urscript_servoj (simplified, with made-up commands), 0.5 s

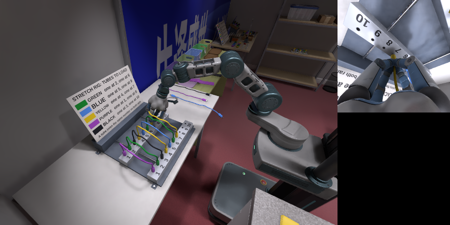R joints 21 -45 46 67 -11 48 -57, 720 211 904, 24 25 -94, -3 97 25, 2, tips 0 -8 160, 10 0 157, 0 13 159, -12 0 159. Torso joints 559. Base. Camera 326 731 1515, 37 -66 -66, -87 -49 1
servoj([0.3699, -0.7781, 0.7992, 1.1770, -0.1938, 0.8301, -0.9993])
rq_move(253)
set_thumb([0.000, -0.008, 0.160])
set_index([0.010, 0.000, 0.157])
set_middle([0.000, 0.013, 0.159])
set_ring([-0.012, 0.000, 0.159])
set_torso([0.559])
set_base([0.000, 0.000, 0.0000])

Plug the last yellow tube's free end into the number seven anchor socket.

servoj([0.3554, -0.7593, 0.8634, 1.1637, -0.1861, 0.7847, -1.0145])
rq_move(255)
set_thumb([0.000, 0.003, 0.154])
set_index([0.003, 0.000, 0.153])
set_middle([0.000, 0.001, 0.153])
set_ring([0.000, 0.000, 0.153])
